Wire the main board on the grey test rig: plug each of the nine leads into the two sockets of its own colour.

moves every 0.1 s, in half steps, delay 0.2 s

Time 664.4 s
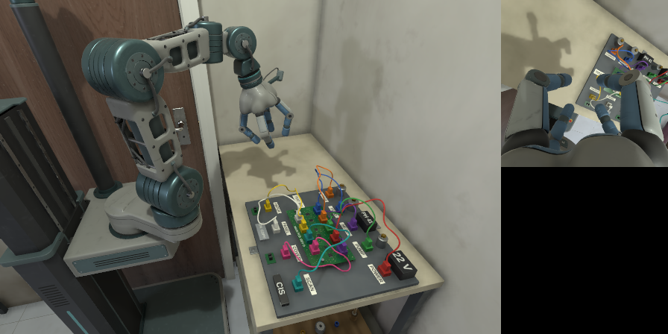C534 R512586428524597504513501401070t500455658i544500657m500544658r456500657e452523367

R492512606484424520500
R495514602486426519500
R496514598491430518500e551522587
R495510586494440515500e543528570
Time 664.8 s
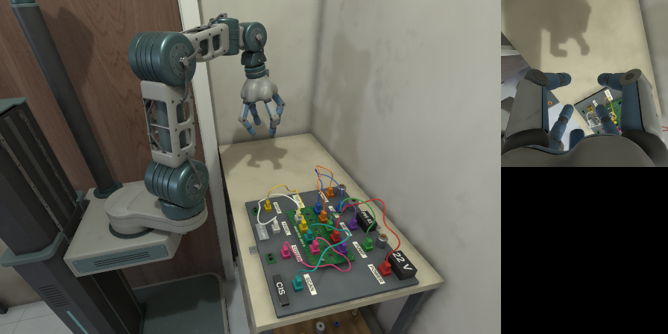C534 R510588447510600501558495419070t500455658i544500657m500545658r456500657e462524388

R496508565496452513500e539528552
R498504537500472508500
hold
R501498498
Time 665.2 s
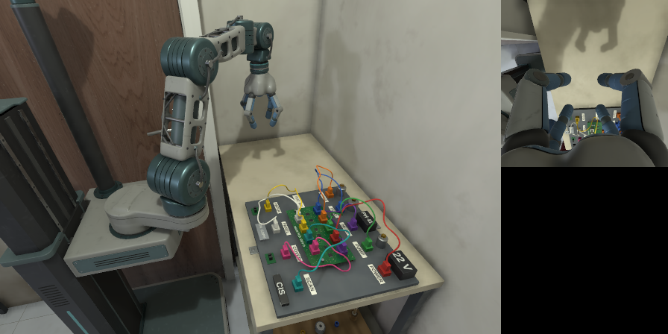C534 R509590461500600499583500444070t500455658i544500657m500545658r456500657e470529401

hold
hold
hold
hold
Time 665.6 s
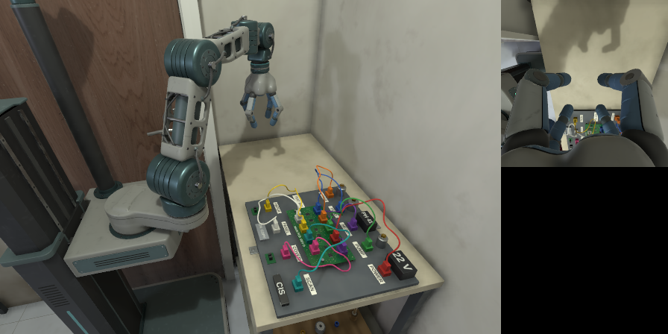C534 R509590461500600500583500444070t500455658i544500657m500545658r456500657e471529400

hold
hold
hold
hold
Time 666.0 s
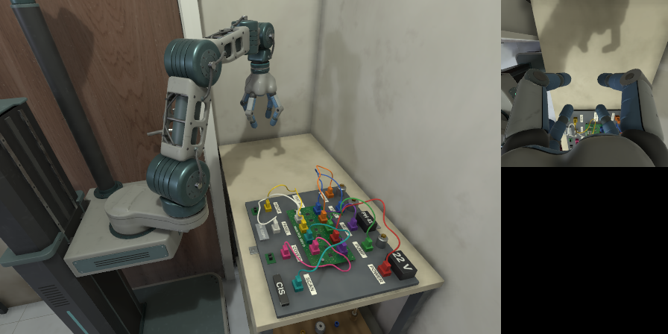C534 R509590461500600500583500444070t500455658i544500657m500545658r456500657e471529400

hold
hold
hold
hold
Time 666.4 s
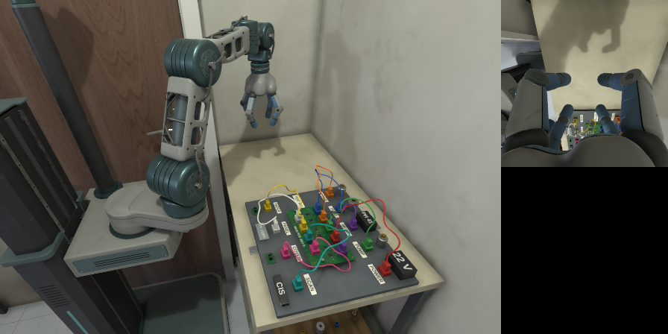C534 R509590461500600500583500444070t500455658i544500657m500545658r456500657e471529400

done
